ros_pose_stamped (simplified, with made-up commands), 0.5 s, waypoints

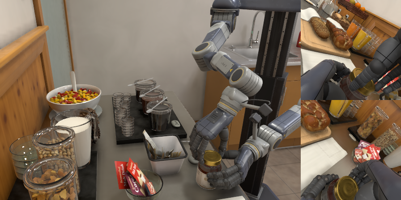R 685 9 97, -1 0 -100, 88 -47 -1, 50, tips 22 14 125, 21 81 126, 3 77 125, -12 72 122, -28 74 110. L 688 13 56, 52 -82 -26, -84 -54 0, 61, tips 17 -8 125, 21 -83 125, 4 -84 125, -12 -84 122, -28 -80 109. Camera 1286 214 546, -75 -52 -41, -57 82 0
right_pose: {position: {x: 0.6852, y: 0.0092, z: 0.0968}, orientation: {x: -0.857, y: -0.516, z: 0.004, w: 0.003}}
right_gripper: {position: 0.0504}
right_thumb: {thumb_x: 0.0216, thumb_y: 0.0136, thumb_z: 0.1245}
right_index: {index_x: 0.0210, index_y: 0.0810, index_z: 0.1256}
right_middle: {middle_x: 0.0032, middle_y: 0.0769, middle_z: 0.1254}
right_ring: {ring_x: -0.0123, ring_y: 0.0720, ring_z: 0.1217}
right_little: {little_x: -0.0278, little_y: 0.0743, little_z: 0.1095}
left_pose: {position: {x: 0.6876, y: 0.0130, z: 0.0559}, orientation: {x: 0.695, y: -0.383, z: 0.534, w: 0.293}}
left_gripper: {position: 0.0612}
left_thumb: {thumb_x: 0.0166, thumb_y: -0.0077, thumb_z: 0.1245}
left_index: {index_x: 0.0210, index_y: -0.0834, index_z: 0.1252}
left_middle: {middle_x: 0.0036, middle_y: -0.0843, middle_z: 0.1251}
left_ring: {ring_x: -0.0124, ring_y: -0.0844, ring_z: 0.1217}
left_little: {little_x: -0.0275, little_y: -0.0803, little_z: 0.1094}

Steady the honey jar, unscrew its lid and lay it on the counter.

right_pose: {position: {x: 0.6852, y: 0.0093, z: 0.0988}, orientation: {x: -0.605, y: -0.796, z: 0.000, w: 0.003}}
right_gripper: {position: 0.0354}
right_thumb: {thumb_x: 0.0138, thumb_y: 0.0552, thumb_z: 0.1112}
right_index: {index_x: 0.0207, index_y: 0.0542, index_z: 0.1196}
right_middle: {middle_x: 0.0046, middle_y: 0.0640, middle_z: 0.1222}
right_ring: {ring_x: -0.0124, ring_y: 0.0718, ring_z: 0.1217}
right_little: {little_x: -0.0277, little_y: 0.0740, little_z: 0.1095}
left_pose: {position: {x: 0.6871, y: 0.0103, z: 0.0559}, orientation: {x: 0.692, y: -0.385, z: 0.534, w: 0.297}}
left_gripper: {position: 0.0465}
left_thumb: {thumb_x: 0.0146, thumb_y: -0.0497, thumb_z: 0.1155}
left_index: {index_x: 0.0207, index_y: -0.0611, index_z: 0.1215}
left_middle: {middle_x: 0.0039, middle_y: -0.0691, middle_z: 0.1222}
left_ring: {ring_x: -0.0125, ring_y: -0.0774, ring_z: 0.1207}
left_little: {little_x: -0.0275, little_y: -0.0801, little_z: 0.1094}
